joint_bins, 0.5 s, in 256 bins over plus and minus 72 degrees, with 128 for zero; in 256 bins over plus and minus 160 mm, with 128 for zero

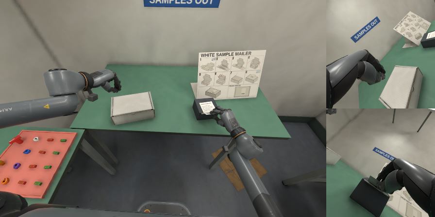R joints -13 23 -8 94 -34 23 55, 564 -240 99, 74 35 -58, 54 22 82, 0, tips 17 42 122, 24 55 124, 6 54 123, -14 42 56. L joints 39 100 -58 131 30 -20 64, 561 233 256, 31 -14 -94, -85 40 -34, 0, tips 17 -40 123, 24 -52 124, 6 -50 124, -13 -41 61. Torso joints 677. Base. Head 3 50. Camera 130 4 647, 64 3 -77, 5 -100 0

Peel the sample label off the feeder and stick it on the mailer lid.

118 136 131 152 131 117 141 0 128 128 128 127 127 127 128 128 128 128 128 128 128 127 128 128 129 128 127 0 128 128 128 128 128 128 128 128 128 128 128 128 128 128 128 128 128 128
